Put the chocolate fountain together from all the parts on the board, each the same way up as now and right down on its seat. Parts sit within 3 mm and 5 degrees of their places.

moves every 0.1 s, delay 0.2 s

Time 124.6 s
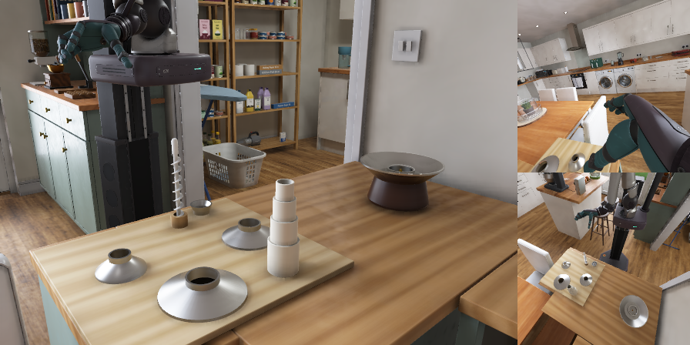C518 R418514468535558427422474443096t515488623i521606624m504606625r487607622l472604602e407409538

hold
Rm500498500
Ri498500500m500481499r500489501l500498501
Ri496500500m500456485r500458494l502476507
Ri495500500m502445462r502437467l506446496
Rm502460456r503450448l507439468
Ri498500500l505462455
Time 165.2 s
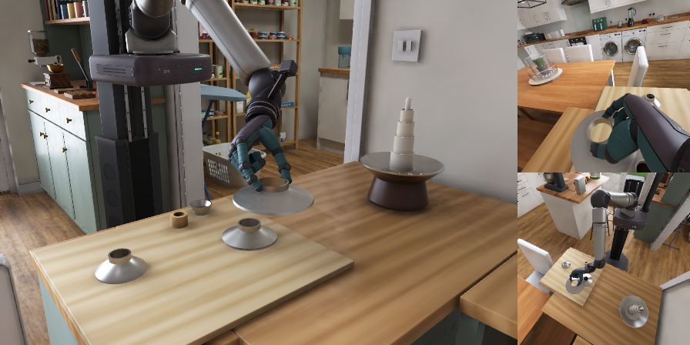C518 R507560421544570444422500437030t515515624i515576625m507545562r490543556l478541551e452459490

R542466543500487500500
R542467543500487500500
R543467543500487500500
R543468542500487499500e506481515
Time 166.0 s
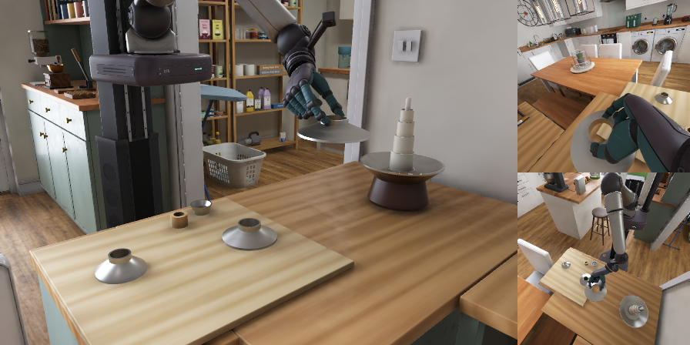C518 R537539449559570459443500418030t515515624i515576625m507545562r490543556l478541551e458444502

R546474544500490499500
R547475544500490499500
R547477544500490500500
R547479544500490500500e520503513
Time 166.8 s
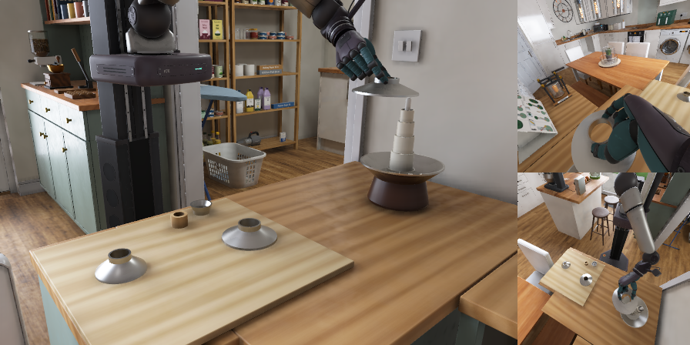C518 R569524479566570474464500407030t513515624i515576625m507545562r490543556l478541551e470441512

R535501532500489499500
R526510524500492499500
R516516515
R508519508
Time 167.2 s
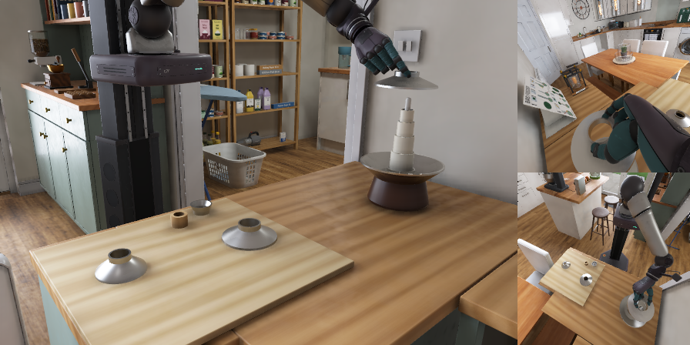C518 R583524491569570482476500403030t514515625i515576625m507545562r490543556l478541551e476445516

R502516503500499500500
hold
hold
hold
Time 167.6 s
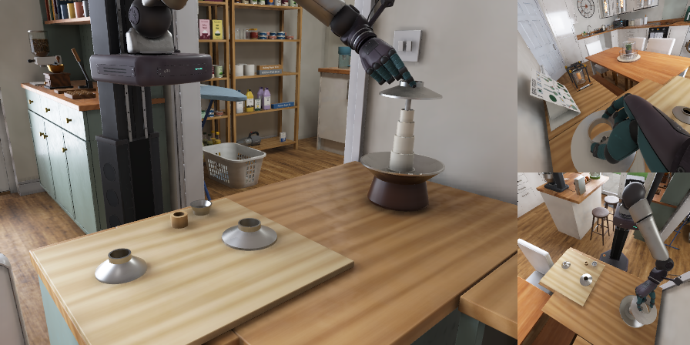C518 R585529493569570484478500403030t514515625i515576625m507545562r490543556l478541551e480449516

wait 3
R497499499
R496499498
hold
hold
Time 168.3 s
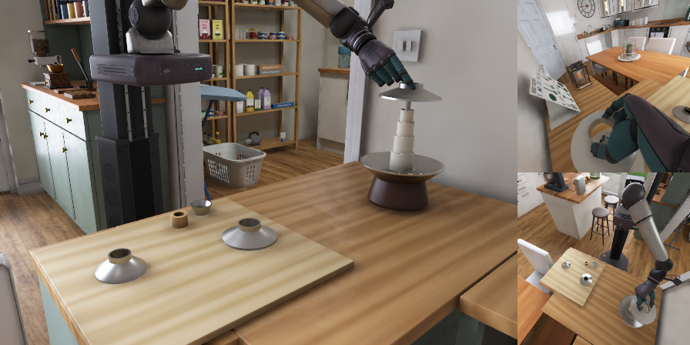C518 R585530493569570484478500403030t514515625i515576625m507545562r490543556l478541551e479449516

hold
hold
R498507500501500499500
R498517500501500498500
R498529500
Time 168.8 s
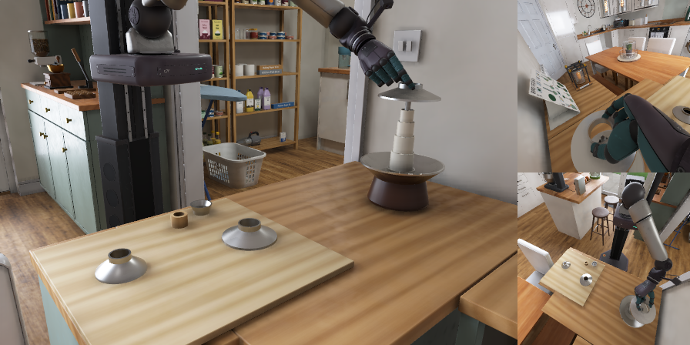C518 R585530492570570484478500403030t514515625i515576625m507545562r490543556l478541551e479449516

R499536501
R498541501500500499500
R498541501
R498536500e510526496
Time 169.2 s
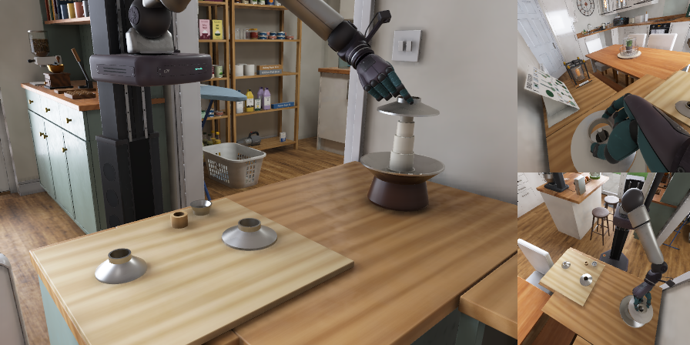C518 R585541492570569485478501403030t514515625i515576625m507545562r490543556l478541551e483455515

R498528500
R498520500
R498514500
R498508500
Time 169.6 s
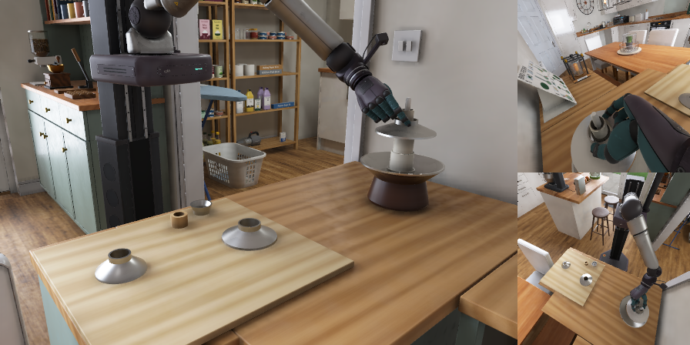C518 R584552492571569484478501403030t514515625i515576625m507545562r490543556l478541551e486462514

hold
hold
hold
R499501500
